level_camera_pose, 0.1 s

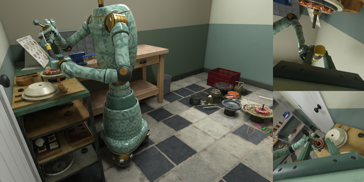R -555 141 1048, 21 47 -86, -92 38 -2, 51. L -520 217 1014, -72 -21 66, -68 1 -73, 32. Base. Camera 1237, -2 42 91, 100 5 0
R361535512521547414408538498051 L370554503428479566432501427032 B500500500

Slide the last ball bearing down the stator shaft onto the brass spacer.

R361535512521547414408538498011 L370554503428479566432501427023
